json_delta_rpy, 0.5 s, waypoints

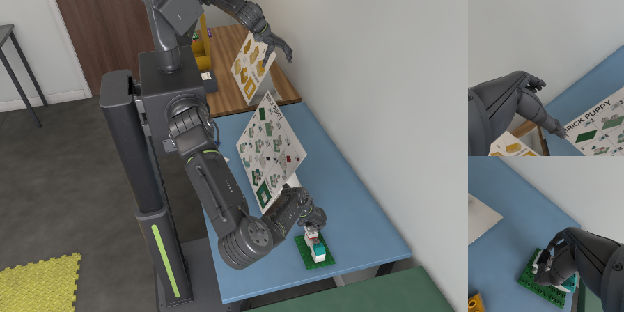R 401 -274 70, -13 11 -99, 99 -4 -13, 17, tips 14 19 91, 15 58 91, 5 38 53, -8 36 47, -18 35 43. L 434 188 431, 0 0 -100, -100 0 0, 81, tips 13 10 103, 18 -89 104, 3 -90 105, -11 -90 102, -24 -88 86. Base. Camera 41 -920 1020, 14 74 -66, 97 -23 -6

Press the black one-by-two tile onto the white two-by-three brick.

{"right": {"position": {"x": 0.2, "y": 0.7, "z": -0.2}, "rotation": {"roll": 0.1, "pitch": 0.2, "yaw": 0.0}, "grip": 0.24, "thumb": {"thumb_x": -0.1, "thumb_y": -1.9, "thumb_z": -0.1}, "index": {"index_x": -0.4, "index_y": 2.3, "index_z": -0.1}, "middle": {"middle_x": 0.0, "middle_y": 0.0, "middle_z": -0.1}, "ring": {"ring_x": -0.1, "ring_y": 0.1, "ring_z": -0.4}, "little": {"little_x": 0.3, "little_y": 0.0, "little_z": 0.0}}, "left": {"position": {"x": 1.0, "y": 0.0, "z": -0.3}, "rotation": {"roll": 0.0, "pitch": 0.1, "yaw": 0.0}}, "base": {"forward": -0.1, "left": 0.1, "turn_left": 0.0}}
